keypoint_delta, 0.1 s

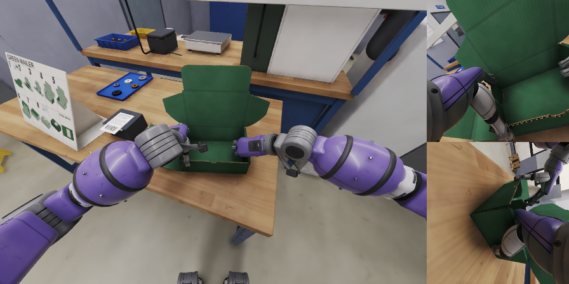R 118 448 332, 3 81 58, -100 3 0, 11, tips 13 33 123, 21 59 124, 4 60 124, -12 60 122. L -92 394 307, 7 99 15, 14 14 -98, 96, tips 14 19 119, 21 -105 124, 4 -114 121, -12 -103 122. Base. Head 0 50. Camera 476, 0 77 64, 100 0 0

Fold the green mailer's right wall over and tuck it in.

R500501501504500501495500501t499498500i500499500m500500500r500500500 L500505503501498493501503494t501499501i500500501m500504502r500500500 B500500500
